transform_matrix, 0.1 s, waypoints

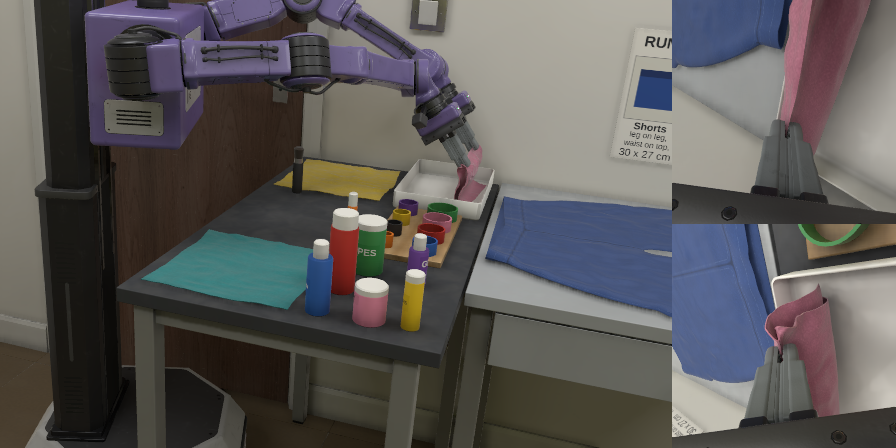R 707 8 107, 56 -18 -81, -77 25 -59, 2. L 761 172 106, 56 -19 -81, -76 26 -59, 2. Base. Camera 356 -1542 517, 5 94 -34, 100 -3 7
right matrix: -0.313 -0.766 0.561 0.707 -0.950 0.254 -0.183 0.008 -0.002 -0.590 -0.807 0.107; gripper: 0.002
left matrix: -0.318 -0.764 0.562 0.761 -0.948 0.258 -0.186 0.172 -0.003 -0.592 -0.806 0.106; gripper: 0.002
base: 0.000 0.000 0.000

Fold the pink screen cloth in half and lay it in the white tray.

right matrix: -0.322 -0.752 0.575 0.689 -0.947 0.259 -0.192 0.014 -0.005 -0.606 -0.795 0.095; gripper: 0.001
left matrix: -0.317 -0.759 0.569 0.744 -0.948 0.253 -0.191 0.179 0.001 -0.600 -0.800 0.094; gripper: 0.001
